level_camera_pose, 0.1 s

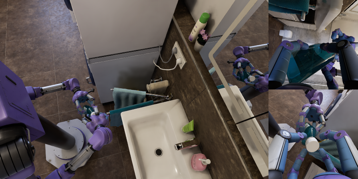R -184 1111 313, -32 71 63, 95 22 23, 62, tips 0 -41 178, 40 0 178, 0 40 178, -42 0 178. L -238 1206 366, 58 2 -81, 66 -59 46, 62, tips 0 42 178, 37 4 177, -6 -40 177, -40 -6 177. Camera 1958, 7 91 42, 100 -7 0
R454778328468571563595522523062t500500500i500500500m500500500r500500500 L441802341558502419566441546062t500500500i500500500m500500500r500500500

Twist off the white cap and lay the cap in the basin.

R454778328464572559592538510062i501500500m500501500r501500501 L441801341558502419566441546047t499470485i464483479m517537480r537523478
